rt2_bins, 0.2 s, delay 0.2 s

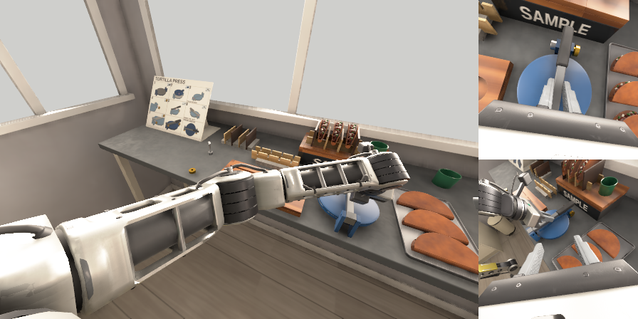R 528 -296 195, 42 67 -61, 85 -53 0, 60. L 599 -112 66, 61 -3 -79, -6 -100 0, 18. Base. Head 24 34. Camera 121 36 438, 75 34 -56, 41 -91 0

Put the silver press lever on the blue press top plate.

0 128 128 128 128 128 128 116 128 128 127 129 128 128 254 128 128 128 128 128
